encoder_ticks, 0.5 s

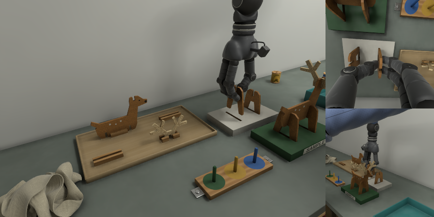R joints 125 51 -122 125 -73 15 91, 623 -293 110, 1 3 -100, 36 93 3, 0, tips 0 -12 176, 15 10 177, -15 10 178. Torso joints 565. Base. Camera 358 310 392, 62 -63 -46, -74 -67 -7
3468,2633,657,3474,1218,2213,3089,0,0,-12,176,15,10,177,-15,10,178,565,0,0,2048

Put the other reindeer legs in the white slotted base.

3458,2634,656,3474,1222,2202,3088,0,0,6,167,15,-4,171,-15,-5,171,565,0,0,2048
